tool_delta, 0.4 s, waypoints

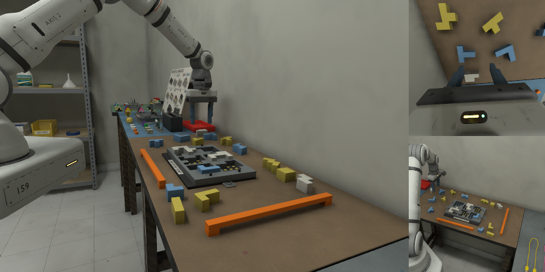R -10 149 916, 1 100 -1, -94 0 -35, 59. Camera 221, 0 22 98, 100 -2 0

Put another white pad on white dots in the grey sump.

R459480514500499501500
